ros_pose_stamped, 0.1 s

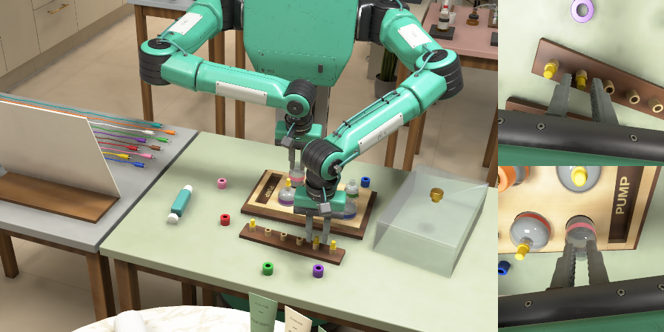R 498 62 92, -17 0 -99, 2 -100 -1, 15. L 726 143 46, 0 1 -100, 2 -100 -1, 25. Base. Camera 1887 216 959, -83 -17 -53, -21 98 1
right_pose: {position: {x: 0.4979, y: 0.0620, z: 0.0915}, orientation: {x: -0.996, y: -0.010, z: 0.085, w: 0.003}}
right_gripper: {position: 0.0151}
left_pose: {position: {x: 0.7263, y: 0.1426, z: 0.0463}, orientation: {x: -1.000, y: -0.009, z: 0.001, w: 0.003}}
left_gripper: {position: 0.0246}
base: {forward: 0.0000, left: 0.0000, turn_left: 0.000}

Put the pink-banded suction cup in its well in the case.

right_pose: {position: {x: 0.4977, y: 0.0623, z: 0.0813}, orientation: {x: -0.996, y: -0.010, z: 0.085, w: 0.003}}
right_gripper: {position: 0.0100}
left_pose: {position: {x: 0.7267, y: 0.1427, z: 0.0458}, orientation: {x: -1.000, y: -0.009, z: 0.001, w: 0.003}}
